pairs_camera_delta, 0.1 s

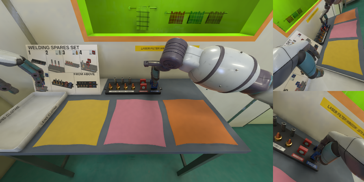R 115 -59 576, 0 71 70, -1 -70 71, 9, tips 22 43 153, 30 73 154, 6 72 155. L -446 -21 367, 0 77 64, -75 42 -51, 50, tips 21 -23 153, 30 -93 155, 5 -93 154. Base. Head 0 40. Camera 402, 0 -77 -64

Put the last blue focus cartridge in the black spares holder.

R: position x=-1 y=+3 z=+2 rotation rx=-0.5 ry=-0.9 rz=-2.1 grip=-9 thumb thumb_x=+1 thumb_y=+14 thumb_z=-4 index index_x=+0 index_y=-8 index_z=-3 middle middle_x=+0 middle_y=-5 middle_z=-2 | L: position x=+0 y=+0 z=+0 grip=+1 thumb thumb_x=+0 thumb_y=+0 thumb_z=+0 | base forward=+0 left=+0 turn_left=+0.0
